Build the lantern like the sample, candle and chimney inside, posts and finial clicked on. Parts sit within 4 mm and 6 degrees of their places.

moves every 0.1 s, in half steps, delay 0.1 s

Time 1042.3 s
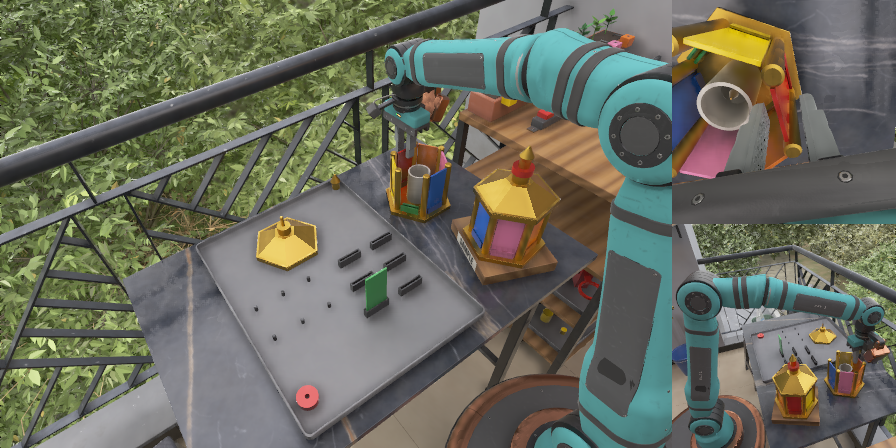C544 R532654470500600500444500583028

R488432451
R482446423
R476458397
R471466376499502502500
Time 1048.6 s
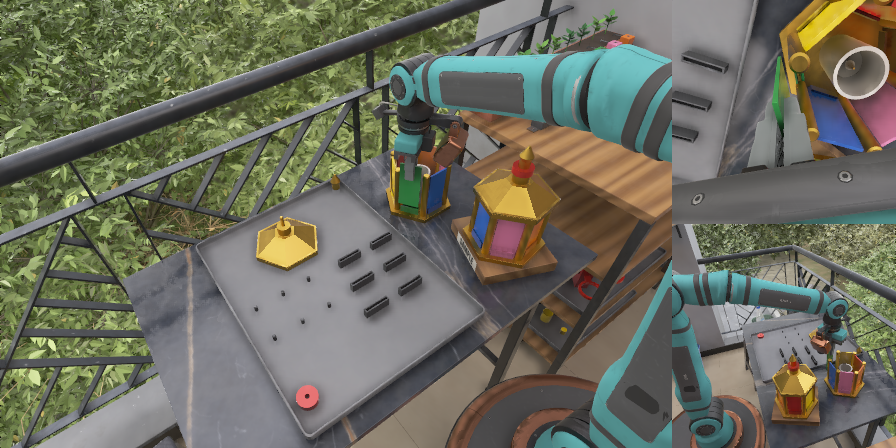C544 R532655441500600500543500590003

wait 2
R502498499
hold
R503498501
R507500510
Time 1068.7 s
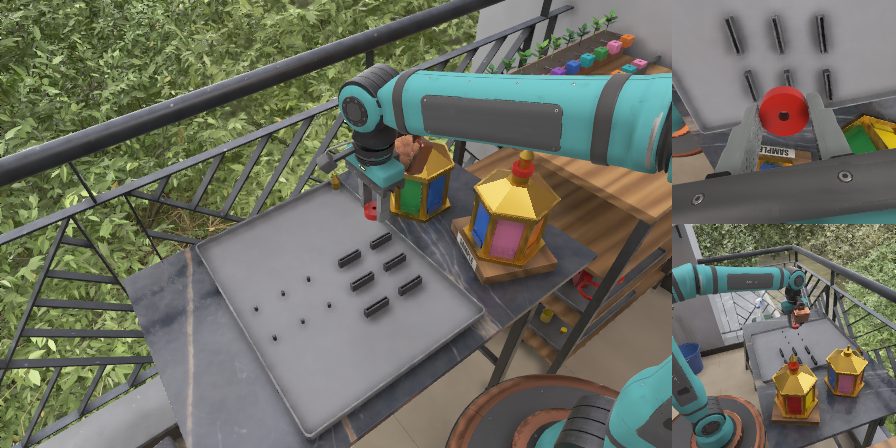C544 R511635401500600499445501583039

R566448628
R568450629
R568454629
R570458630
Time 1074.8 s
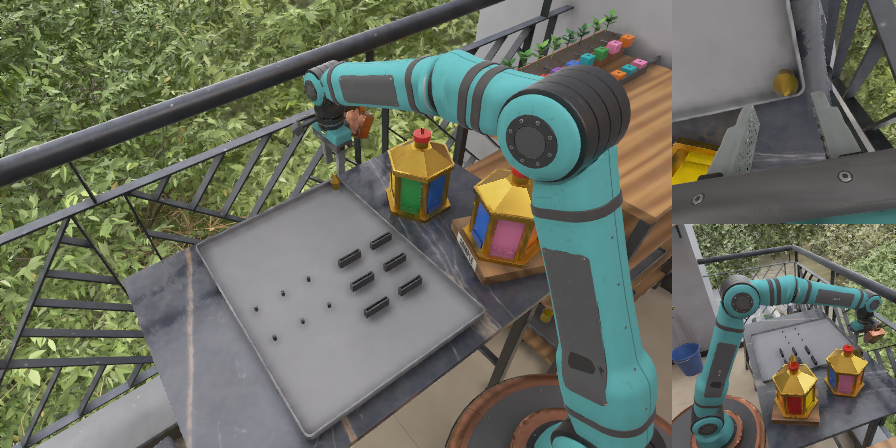C544 R486670474500600500445500583047

hold
hold
hold
hold
hold
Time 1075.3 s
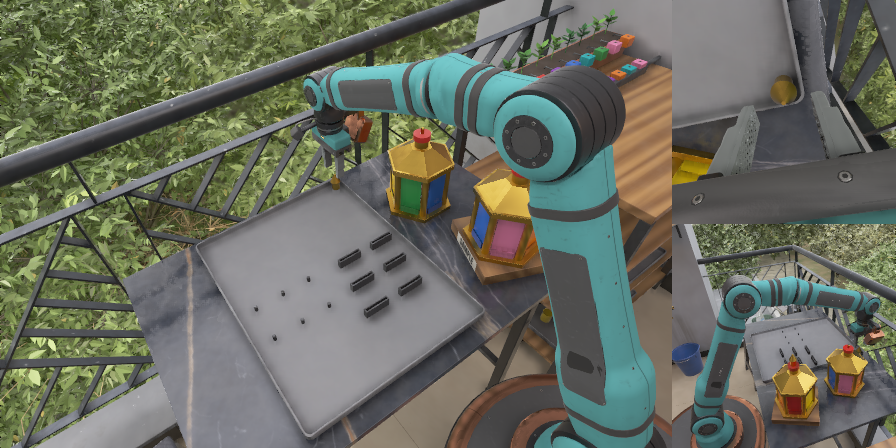C544 R486671474500600500445500583047

R503498499
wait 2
R503510499
R503526499
R503546499
R503558499
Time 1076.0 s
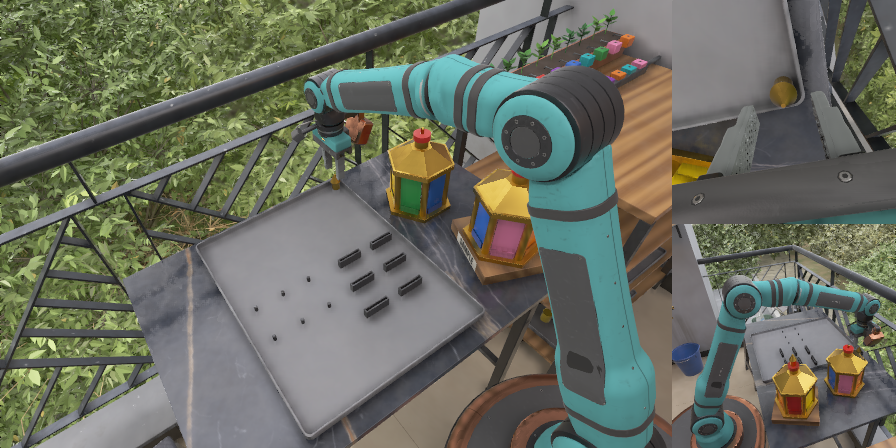C544 R486675474500600500445500583047

R503556499
R502546501
R501528498
hold
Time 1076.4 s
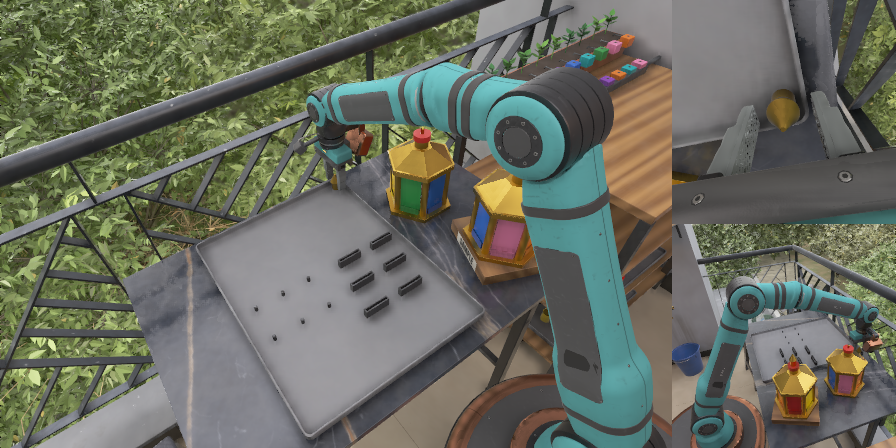C544 R486683474500600500445500583047

R501502498
R503498499500500500460
R503498499500500500460
R503498499500500500462
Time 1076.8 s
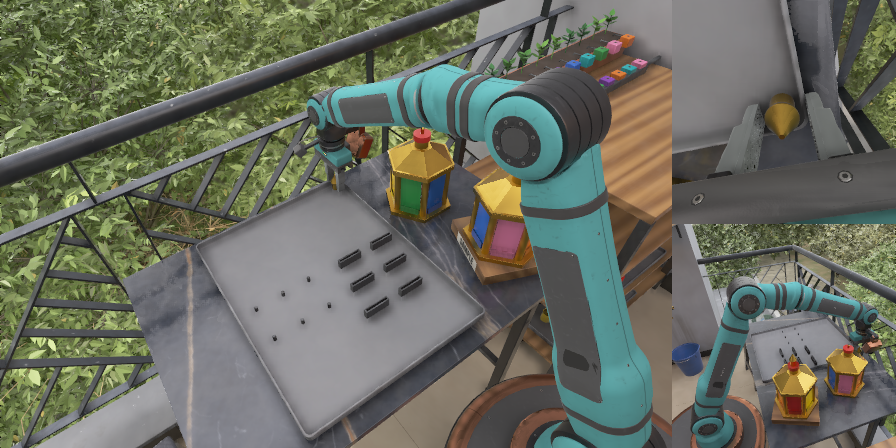C544 R486683474500600500445500583027

hold
hold
hold
hold
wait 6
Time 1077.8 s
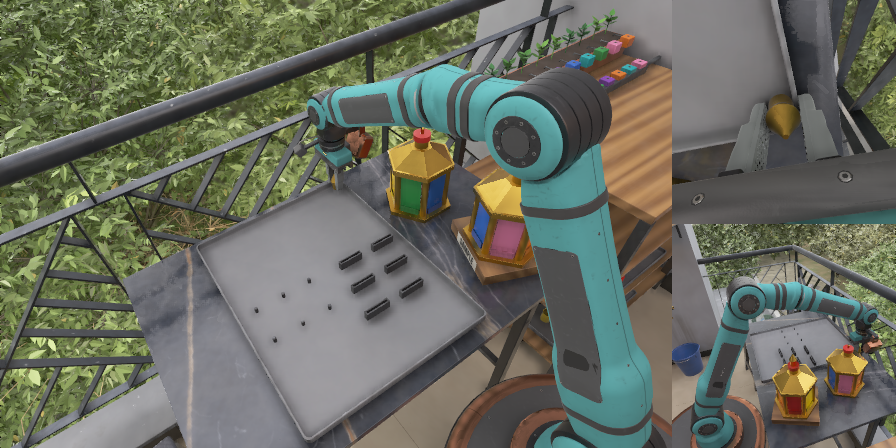C544 R486684474500600501445499583026

hold
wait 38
R502476497
R502454497
R505420496
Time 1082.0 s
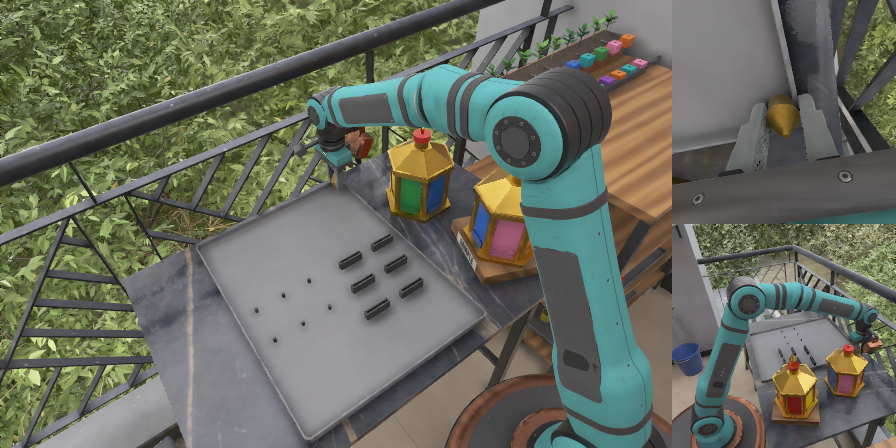C544 R486683474500600501445500584026

R511392495
R524378492
R538374489
R555374486
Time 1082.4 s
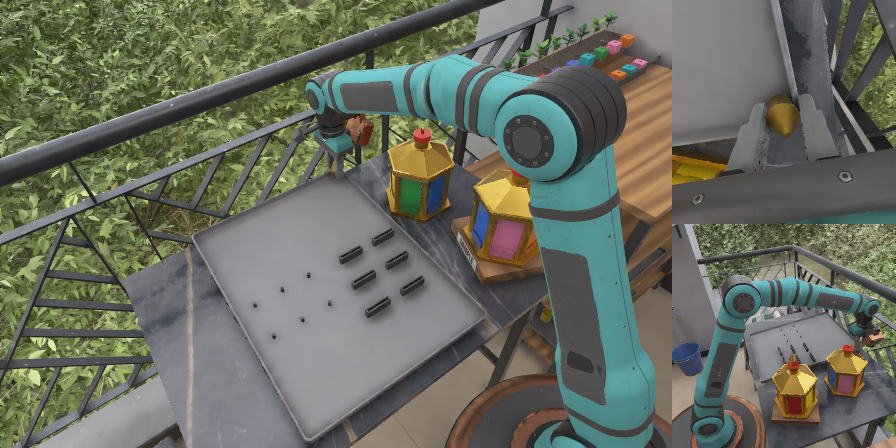C544 R488669473500600501445499583027

R568376480
R582382477
R591384474
R598388470
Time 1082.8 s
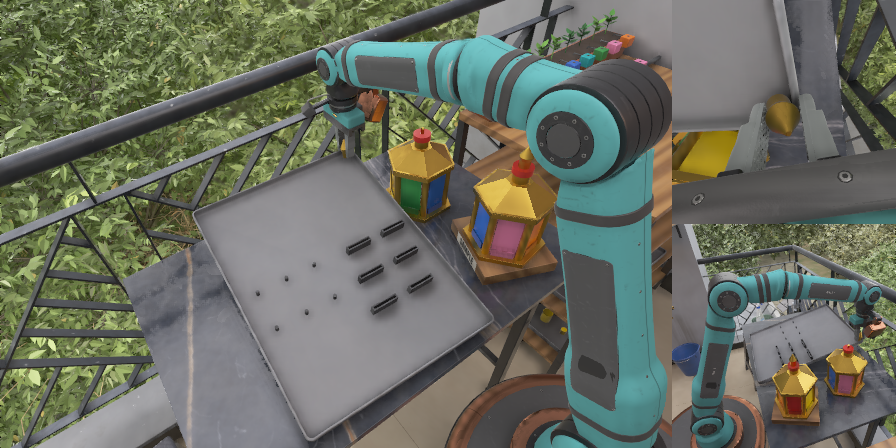C544 R498651470500600501446499584027

R603392469
R608396469
R612402467
R613414466498498499500
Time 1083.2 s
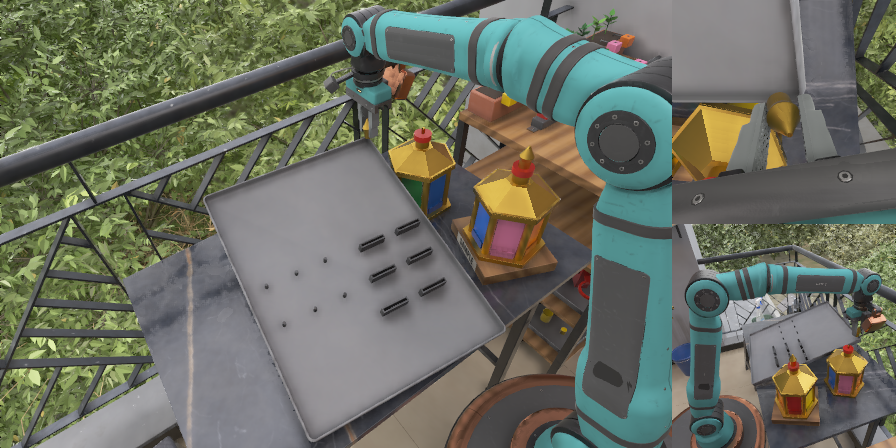C544 R514634466499600501445499584025

R608424466
R600440468
R590456473
R573484476
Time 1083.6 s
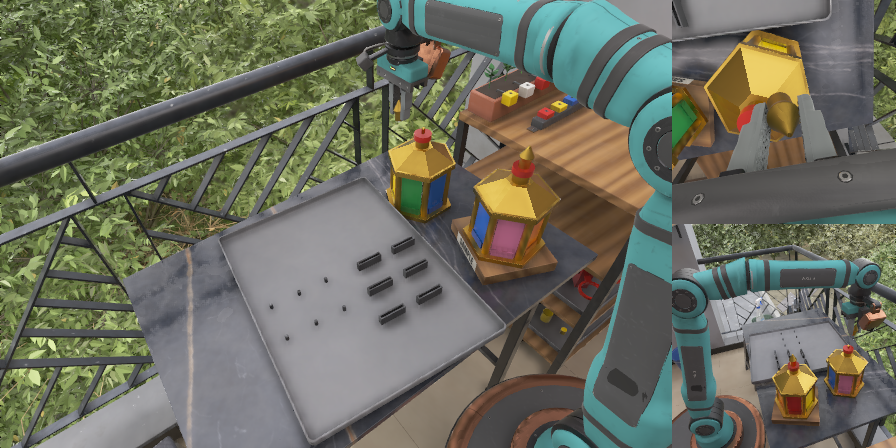C544 R530623461499600500445500583025

R557508483
R538528487
R522536493
R511530495
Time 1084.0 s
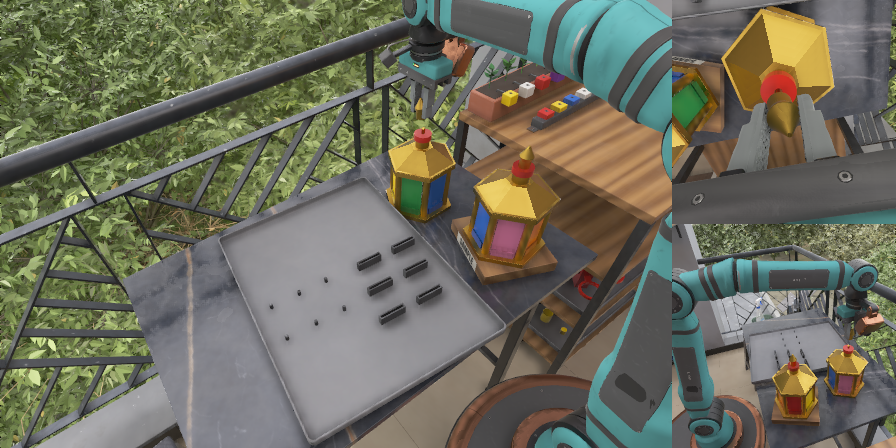C544 R539624458500600500445500583025

hold
R502506497
hold
hold
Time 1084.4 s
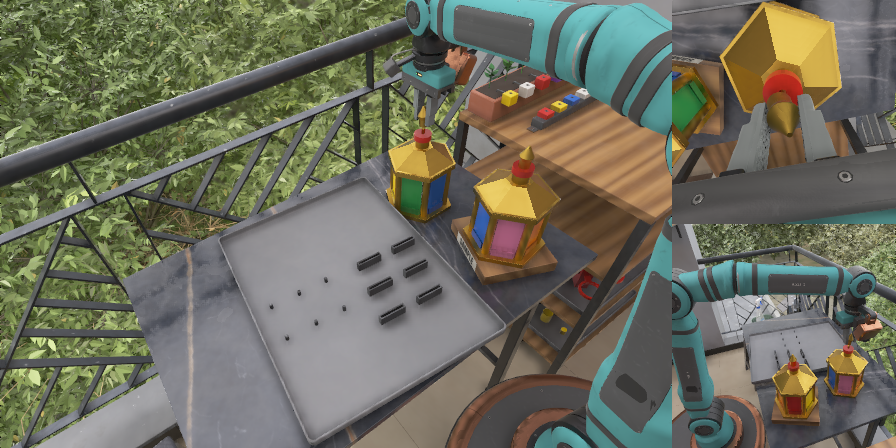C544 R540628458500600500445500583025

hold
hold
hold
hold
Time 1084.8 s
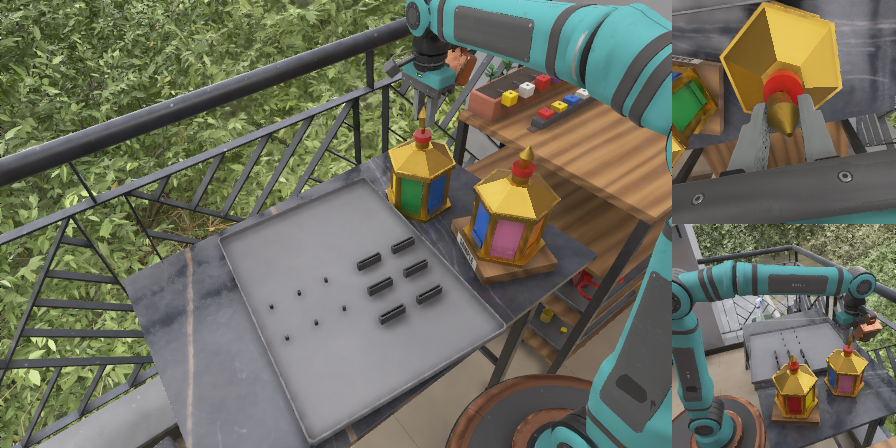C544 R540628458500600500445500583025

R499496497
hold
hold
R501496498506500502500
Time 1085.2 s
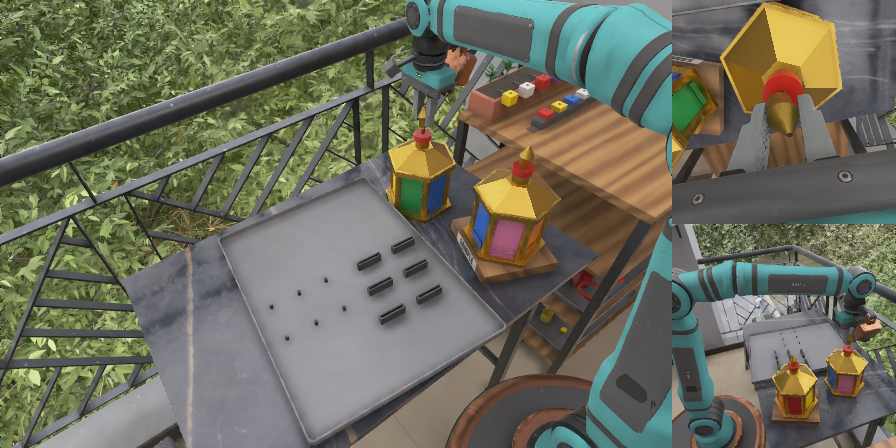C544 R540628458500600500445500583025

R500496500511500505500
R500496500517500507500
R500496500523500508500
R502498501523500508500
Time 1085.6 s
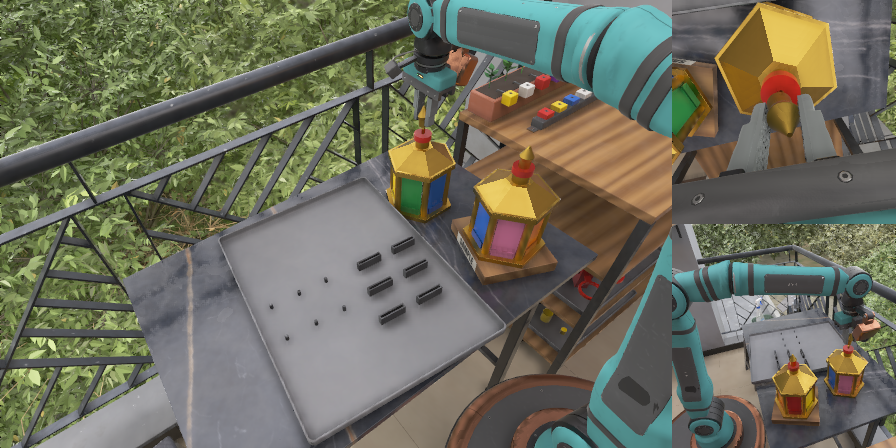C544 R540628458497600507445492583025

R502496501519500508500
R502496501513500506500
hold
hold
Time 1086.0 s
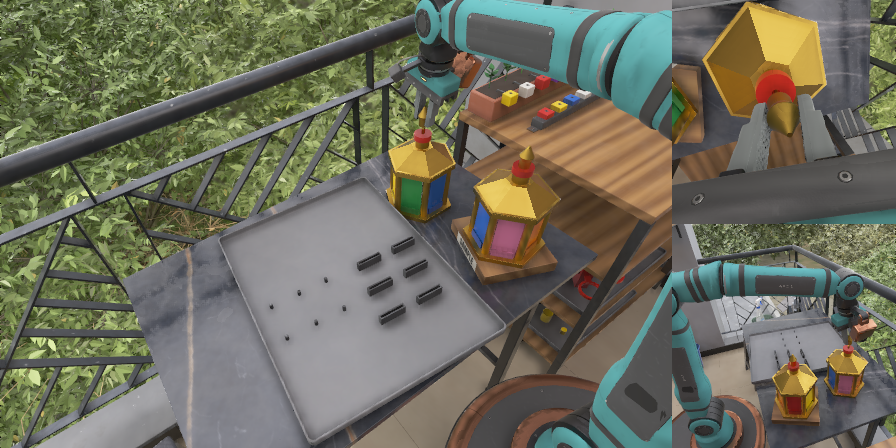C544 R540628458494599516445483582025

hold
hold
R502500497
R502506497501502498500
R502512497
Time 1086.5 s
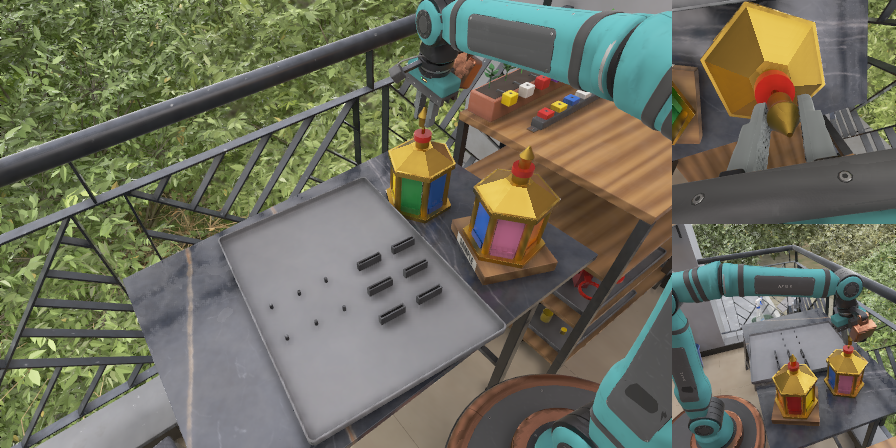C544 R540628459493598516445483582025

R501516498
R501522498
R501528498
R501534498
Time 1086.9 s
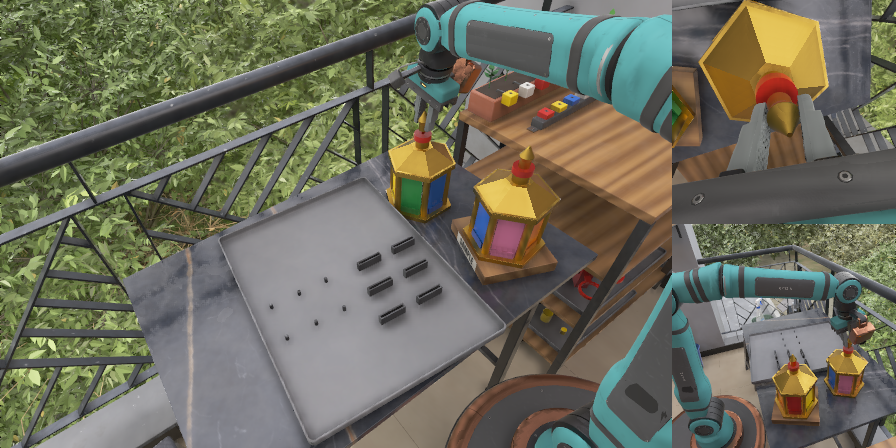C544 R540632458494598517446483582025

R501534498
R501530498
hold
hold
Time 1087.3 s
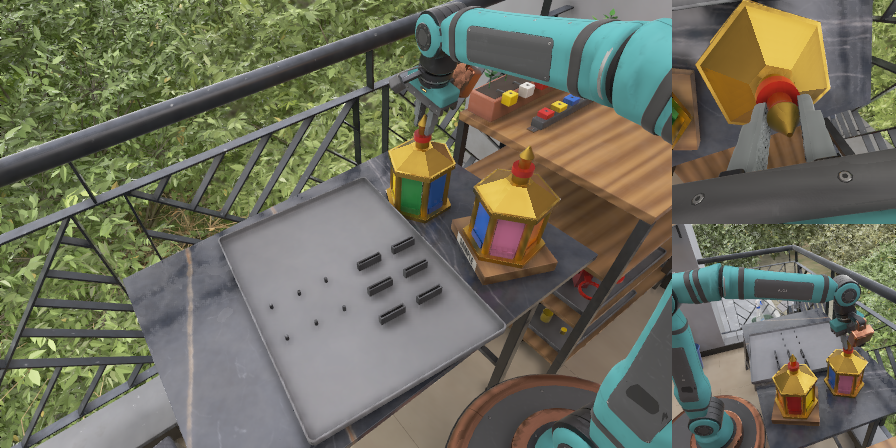C544 R540633458494598518446482582025

hold
R499508497
R499492497
R501488498
hold
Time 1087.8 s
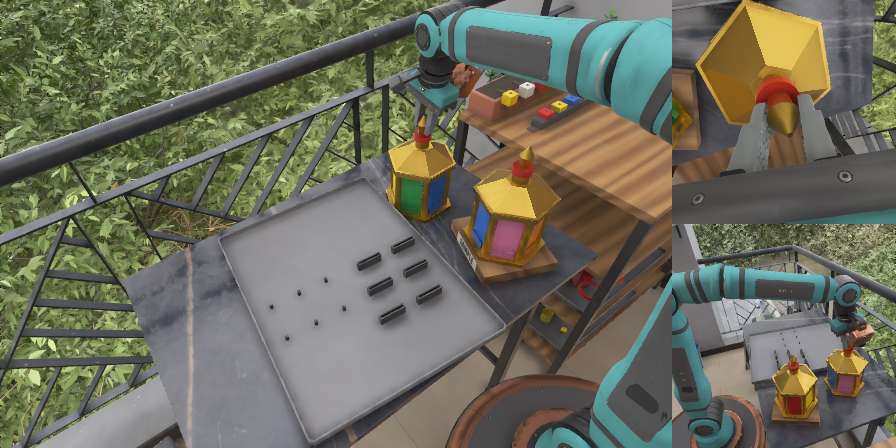C544 R540633459494598517446483582025

hold
hold
hold
hold
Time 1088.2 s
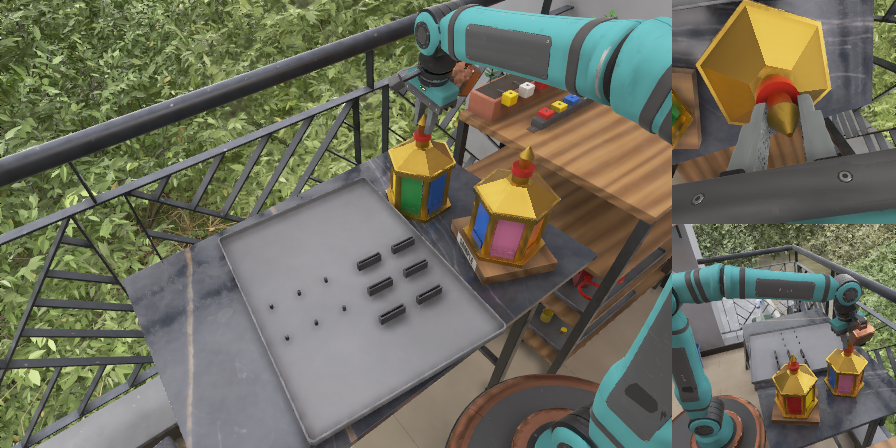C544 R540632458494598517446483582025

R499500497
R499504497
hold
R501502498
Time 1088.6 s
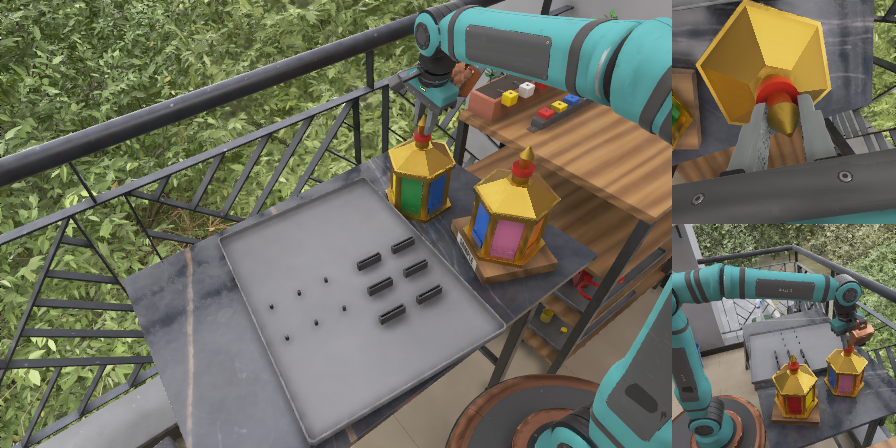C544 R540633458494598517446483582025

hold
hold
hold
R501498498500500500520
hold
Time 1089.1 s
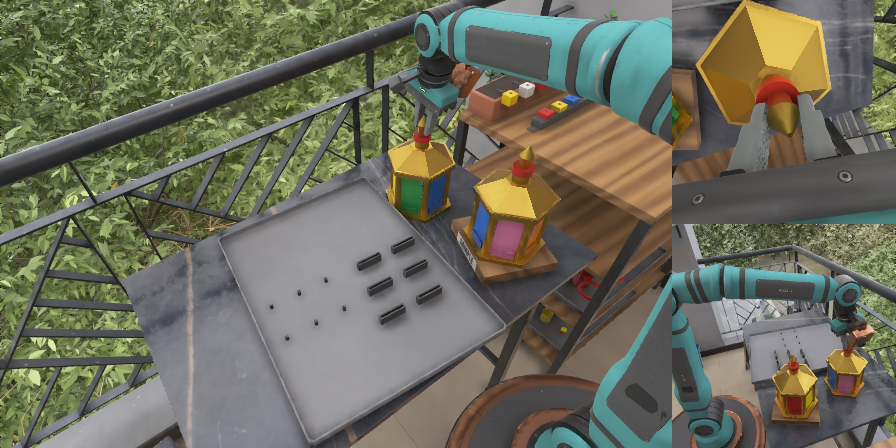C544 R540633458494598517446483582035

hold
R501498498
R501494498
R501476498
R501452498
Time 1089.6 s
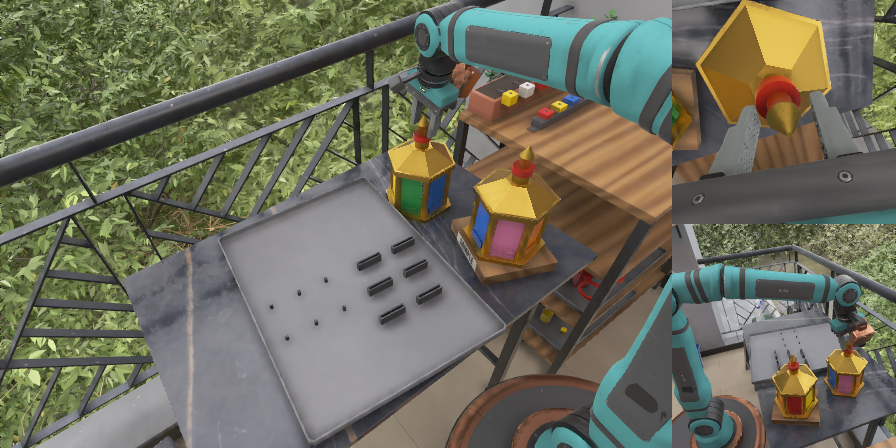C544 R540633458494598517446483582045

R501420498
R499400497
R492402495
R482418491
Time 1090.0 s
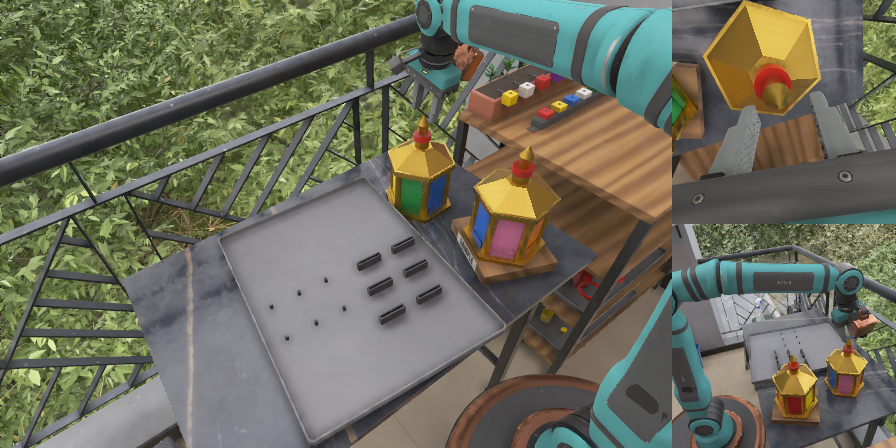C544 R540619458494598517446483582045

R465444484498500499500
R448466480497500498460
R429488473496500499460
R414506467496500499467
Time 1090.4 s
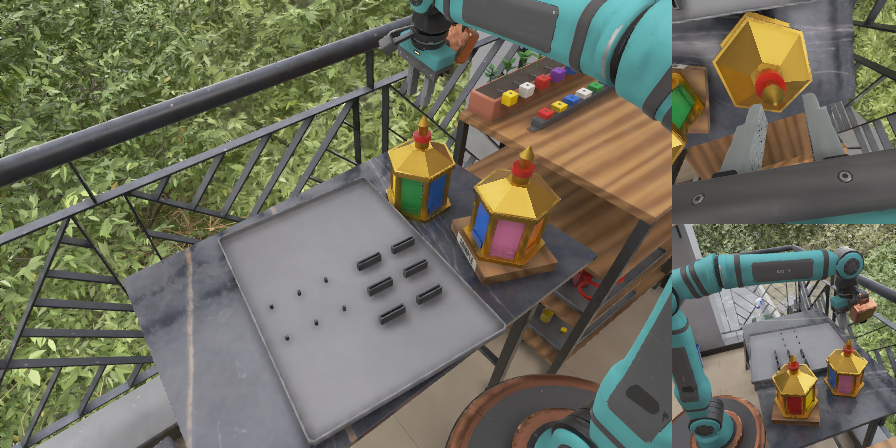C544 R533612456495599516446484583011

R399526460496502499500
R387540457496502499500
R379552455494502498500
R377558451
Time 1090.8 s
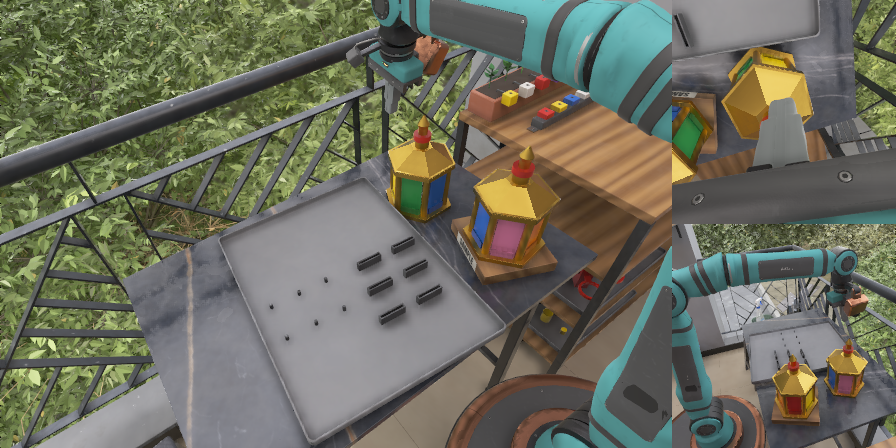C544 R518617451496599514446486583000

R377564452494500498500
R378568453494500498500
R380570454493502500500
R381572455493502500500
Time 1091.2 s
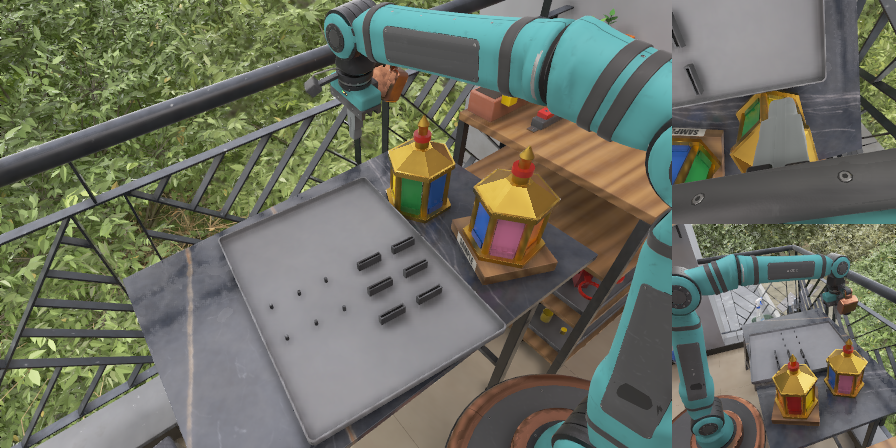C544 R496629443497599510447490584000

R382572454
R382574455496502500500
R382574455496502500500
R384576456494502499500
